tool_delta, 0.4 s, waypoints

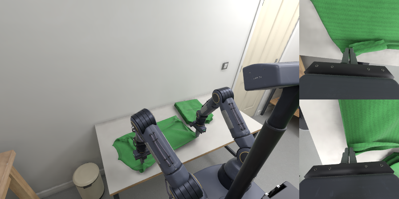R 391 960 918, 0 100 0, -44 0 90, 3. L -58 947 662, 0 100 0, 89 0 45, 3. Base. Camera 1016, 0 55 84, 100 1 0

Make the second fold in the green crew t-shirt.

R499498497500500500497 L499500496500500500497 B500500500
